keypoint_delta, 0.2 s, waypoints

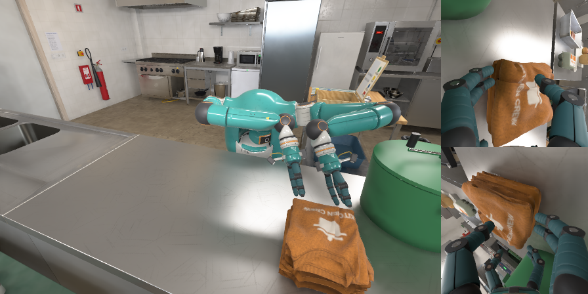R 256 458 536, 15 74 -66, 27 61 75, 68, tips 0 -43 146, 12 42 147, -12 42 147. L 372 456 490, 23 72 -66, -27 -61 -75, 69, tips 0 44 146, 12 -42 147, -12 -42 147. Base. Camera 576, 0 48 88, 100 1 0

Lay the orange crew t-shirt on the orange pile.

R500488511495497494500508511t500494500i500507500m500506500 L500487511496497493501508508t500506500i500494500m500494500
